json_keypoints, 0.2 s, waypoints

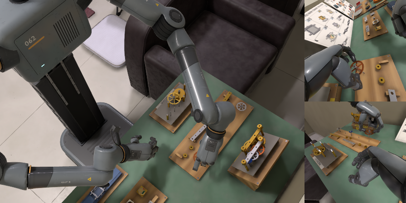R 440 20 63, -39 55 -74, 90 41 -16, 30, tips 17 23 123, 26 70 125, 6 70 125, -15 71 121. L 648 95 68, -6 -2 -100, -40 92 1, 23, tips 17 -19 108, 26 -73 109, 6 -44 66, -13 -42 58. Base. Camera 793 -230 1158, -35 32 -88, 75 66 -7
{"right": {"points": [486.9, -46.4, 151.5, 417.6, 9.4, 67.1, 462.4, 30.1, 58.9], "thumb": [17.1, 23.5, 123.5], "index": [25.6, 69.8, 124.7], "middle": [5.6, 70.1, 124.5], "ring": [-14.7, 70.6, 121.2]}, "left": {"points": [655.9, 97.3, 187.9, 639.9, 114.3, 68.3, 657.1, 75.1, 68.1], "thumb": [17.5, -19.3, 107.6], "index": [26.4, -73.3, 108.8], "middle": [5.6, -44.0, 65.7], "ring": [-13.5, -42.3, 57.8]}, "base": [0.0, 0.0, 0.000]}

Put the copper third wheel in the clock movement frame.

{"right": {"points": [486.1, -45.5, 152.8, 417.5, 9.6, 67.4, 462.6, 30.1, 59.2], "thumb": [17.1, 23.2, 123.5], "index": [25.5, 69.3, 124.9], "middle": [5.6, 69.6, 124.6], "ring": [-15.0, 70.1, 121.2]}, "left": {"points": [587.7, 140.0, 234.7, 577.0, 151.3, 114.9, 581.2, 123.6, 115.2], "thumb": [17.9, -22.4, 106.7], "index": [26.4, -69.3, 107.6], "middle": [5.6, -44.1, 65.6], "ring": [-13.3, -41.9, 58.1]}, "base": [0.0, 0.0, 0.001]}
